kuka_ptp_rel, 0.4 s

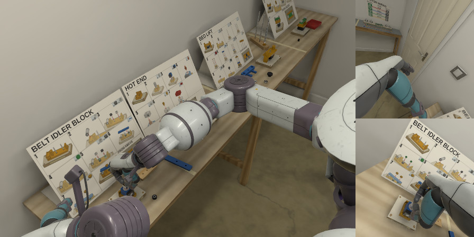R joints 103 33 -83 108 41 -90 87, 757 -37 86, -1 2 -100, 97 -25 -1, 0, tips 24 45 133, 28 69 135, 9 56 79. L joints 78 50 -11 129 41 -110 116, 697 343 425, 66 -44 -61, -42 -89 19, 119, tips 21 14 152, 30 -130 154, 6 -130 154. Torso joints 422. Base. Camera 294 543 1017, 31 -69 -65, -91 -41 0

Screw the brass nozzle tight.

R: PTP_REL {A1 -0.85, A2 -3.33, A3 1.22, A4 -2.60, A5 0.43, A6 -9.28, A7 11.18}
R: GRIP(0.2)
R: SET_thumb({thumb_x -1.0, thumb_y -5.1, thumb_z 1.0})
R: SET_index({index_x -0.9, index_y 4.4, index_z 0.7})
R: SET_middle({middle_x 0.0, middle_y 0.0, middle_z 1.8})
L: PTP_REL {A1 -0.27, A2 0.02, A3 0.01, A4 0.19, A5 -0.07, A6 0.02, A7 0.10}
SET_torso({t1 1.6})
